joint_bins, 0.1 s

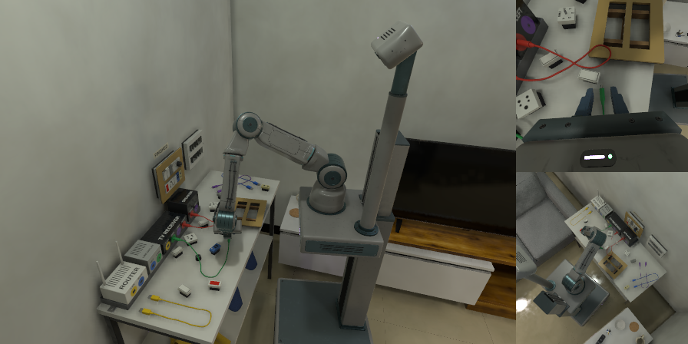R joints 0 57 38 114 -75 71 172, 469 92 53, 8 -60 -79, -99 -14 0, 31. Torso joints 579. Camera 261 1116 961, 7 -86 -51, -100 -9 1

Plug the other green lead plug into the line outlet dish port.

120 128 117 127 131 119 128 54 127
